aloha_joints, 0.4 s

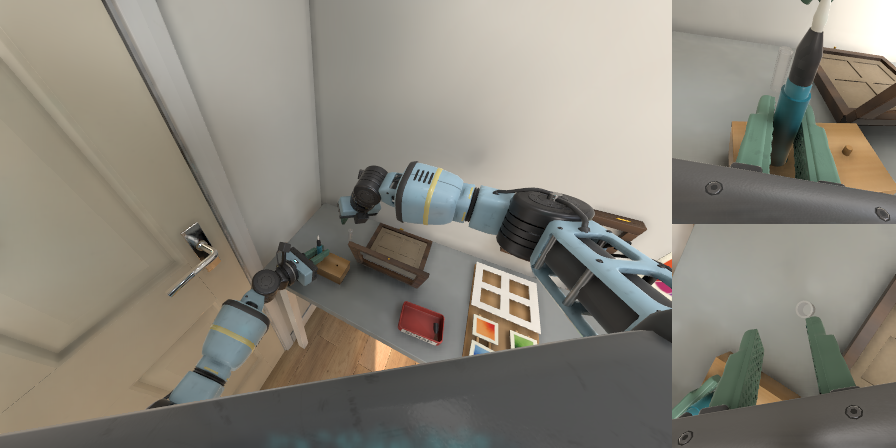R joints 88 26 -90 76 64 -61 -128, 620 -128 133, 41 13 -90, 10 -99 -10, 34. L joints 31 3 -28 73 82 -28 108, 559 -31 66, 60 -78 -18, -79 -62 1, 16. Torso joints 502. Base. Head -8 45. Camera 114 -11 630, 70 -10 -71, -14 -99 0
[0.541, 0.057, -0.490, 1.266, 1.427, -0.489, 1.886, 0.14, 1.533, 0.457, -1.569, 1.330, 1.121, -1.059, -2.241, 0.31, 0.502, 0.000, 0.000, 0.000, -0.139, 0.785]

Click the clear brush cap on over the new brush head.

[0.541, 0.057, -0.489, 1.266, 1.428, -0.489, 1.885, 0.08, 1.500, 0.454, -1.601, 1.254, 1.142, -0.972, -2.534, 0.31, 0.502, 0.000, 0.000, 0.000, -0.138, 0.785]
